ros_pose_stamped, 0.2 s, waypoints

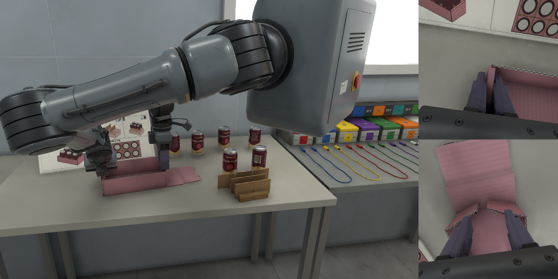R 448 46 67, 0 1 -100, -82 57 1, 53. L 601 187 39, 59 -37 -72, -55 -83 -2, 13. Base. Camera -229 675 511, 56 -74 -36, -79 -61 2
right_pose: {position: {x: 0.4476, y: 0.0461, z: 0.0674}, orientation: {x: -0.466, y: 0.885, z: 0.003, w: 0.000}}
right_gripper: {position: 0.0532}
left_pose: {position: {x: 0.6009, y: 0.1875, z: 0.0388}, orientation: {x: 0.888, y: -0.271, z: 0.360, w: 0.098}}
left_gripper: {position: 0.0132}
base: {forward: 0.0000, left: 0.0000, turn_left: 0.000}

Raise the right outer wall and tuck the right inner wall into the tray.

right_pose: {position: {x: 0.4472, y: 0.0457, z: 0.0651}, orientation: {x: -0.468, y: 0.884, z: 0.002, w: 0.000}}
right_gripper: {position: 0.0533}
left_pose: {position: {x: 0.6007, y: 0.1888, z: 0.0258}, orientation: {x: 0.888, y: -0.271, z: 0.360, w: 0.095}}
left_gripper: {position: 0.0095}
base: {forward: 0.0001, left: 0.0000, turn_left: 0.000}
